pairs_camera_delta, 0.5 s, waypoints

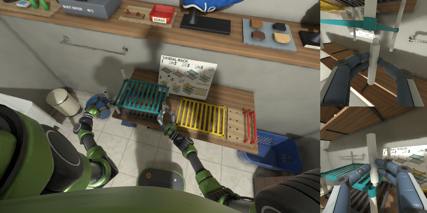R 26 28 857, -24 -93 27, 97 -21 13, 10, tips 0 -14 144, 12 12 145, -12 14 145. L -339 -47 899, 71 -62 33, -70 -62 36, 13, tips 0 15 144, 12 -15 145, -12 -15 145. Base. Camera 984, 0 -49 -87

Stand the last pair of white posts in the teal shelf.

R: position x=-14 y=+5 z=+20 rotation rx=+0.7 ry=+0.2 rz=-0.1 grip=-10 thumb thumb_x=+0 thumb_y=+36 thumb_z=-22 index index_x=+0 index_y=-31 index_z=-19 middle middle_x=+0 middle_y=-36 middle_z=-24 | L: position x=+16 y=+13 z=+15 rotation rx=+0.0 ry=-0.1 rz=+0.4 grip=-13 thumb thumb_x=+0 thumb_y=-37 thumb_z=-23 index index_x=+0 index_y=+35 index_z=-21 middle middle_x=+0 middle_y=+35 middle_z=-21 | base forward=+0 left=+0 turn_left=+0.0
